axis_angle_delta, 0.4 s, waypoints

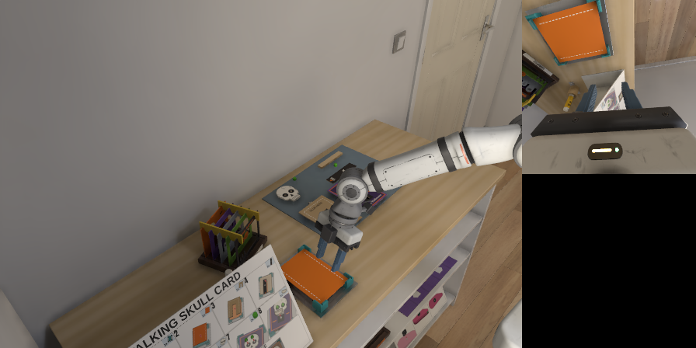R 519 431 213, 4 27 -96, -100 4 -3, 46. Base. Camera 15 999 1049, 65 -48 -59, -63 -78 -5

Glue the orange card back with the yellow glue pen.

position: 0.0 0.4 0.2; rotation: -0.68 0.68 0.27 2.5
